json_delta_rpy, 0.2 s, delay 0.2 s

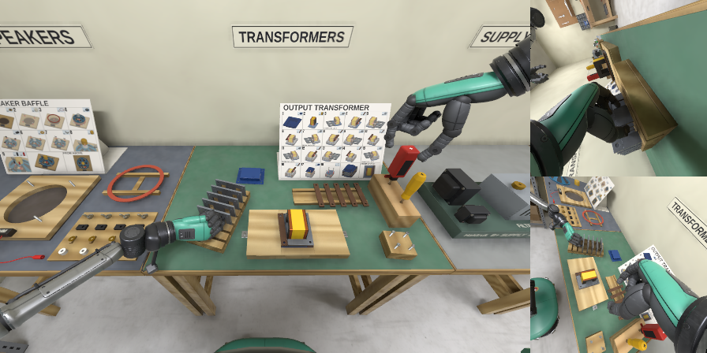R 397 -262 370, -13 12 -98, 71 71 0, 25, tips 15 19 124, 15 75 125, 6 43 74, -10 40 66, -21 39 60. L 460 161 53, 87 -27 -42, 30 95 0, 25, tips 15 -19 124, 15 -75 125, 7 -43 74, -10 -40 66, -22 -39 59. Base. Head 0 42. Camera 100 0 585, 72 0 -70, 0 -100 0

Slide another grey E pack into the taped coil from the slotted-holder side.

{"right": {"grip": 0.26}, "left": {"position": {"x": 0.4, "y": -0.5, "z": -0.1}}}
